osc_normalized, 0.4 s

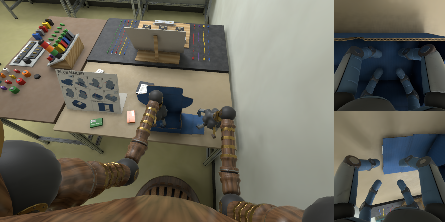R 604 -166 65, 29 23 -93, 59 72 36, 74, tips 0 -47 179, 47 0 179, 0 47 179, -47 0 179. L 580 153 18, -2 2 -100, -75 66 2, 64, tips 0 46 177, 40 1 176, 0 -39 176, -40 0 176. Base. Camera 97 10 1019, 49 8 -87, 16 -99 0

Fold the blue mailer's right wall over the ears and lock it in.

[0.000, 0.003, -0.011, 0.000, 0.000, 0.000, 0.23, 0.000, 0.000, 0.000, 0.000, 0.000, 0.000, 0.000, 0.000, 0.000, 0.000, 0.000, 0.000, 0.000, 0.000, 0.000, 0.000, 0.000, 0.000, 0.26, 0.000, 0.000, 0.000, 0.000, 0.000, 0.000, 0.000, 0.000, 0.000, 0.000, 0.000, 0.000, 0.000, 0.000, 0.000]
